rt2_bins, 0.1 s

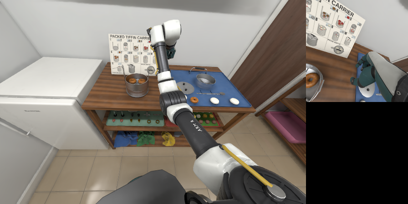R 674 -381 201, 5 7 -100, 76 -65 -1, 23, tips 15 19 125, 15 70 126, 6 43 74, -10 40 66, -21 39 59. Base. Head -25 40. Camera 137 -40 507, 60 -32 -73, -42 -91 6

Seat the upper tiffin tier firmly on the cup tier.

0 141 138 123 130 128 137 224 128 130 128 128 125 128 128 128 128 128 128 128 128 128 128 128 128 128 128 128
